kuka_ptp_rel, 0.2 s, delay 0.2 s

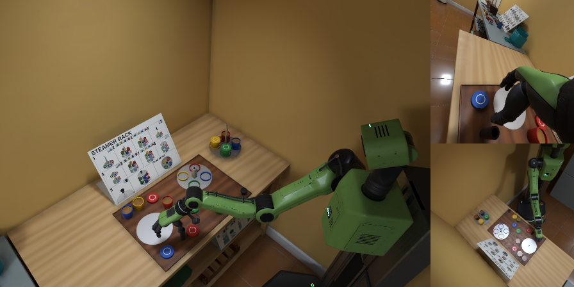R joints 43 -10 63 -70 -12, 695 -35 117, 0 0 -100, 96 30 0, 68, tips 15 5 124, 24 89 125, 6 88 125, -10 40 66. Torso joints 719. Base. Camera 476 609 1259, 6 -72 -69, -99 -12 4

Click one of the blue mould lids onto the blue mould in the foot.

PTP_REL {A1 0.21, A2 -0.39, A3 -1.56, A4 1.26, A5 -0.32}
GRIP(67.7)
